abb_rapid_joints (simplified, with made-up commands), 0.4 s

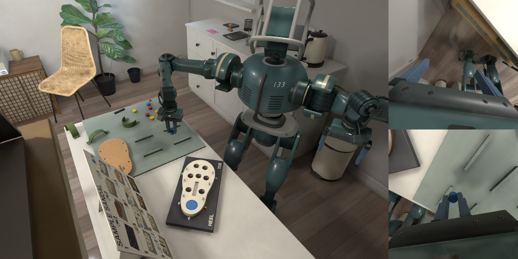R joints 64 85 -66 128 87 -89 19, 328 -347 102, 0 0 -100, 40 -92 0, 21. L joints 105 90 -72 135 114 -112 50, 258 343 252, 0 0 -100, 0 -100 0, 110. Torso joints 352. Base. Camera 1044 278 876, -64 -44 -63, -55 83 -2
T_ROB_R: MoveAbsJ [63.6,85.1,-66.2,128.4,86.6,-89.2,19.4], v10, fine, tool0;
T_ROB_R: g_MoveTo 21.0;
T_ROB_L: MoveAbsJ [104.6,90.3,-72.0,134.9,114.0,-112.4,49.5], v10, fine, tool0;
T_ROB_L: g_MoveTo 110.0;
Set_torso [352.2];
Set_base [0.0,0.0,0.0];

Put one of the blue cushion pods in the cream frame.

T_ROB_R: MoveAbsJ [69.3,62.8,-67.9,120.2,83.5,-97.4,31.8], v300, fine, tool0;
T_ROB_R: g_MoveTo 17.8;
T_ROB_L: MoveAbsJ [104.7,90.2,-71.9,134.8,114.1,-112.5,49.5], v10, fine, tool0;
Set_base [-0.1,-0.2,0.0];
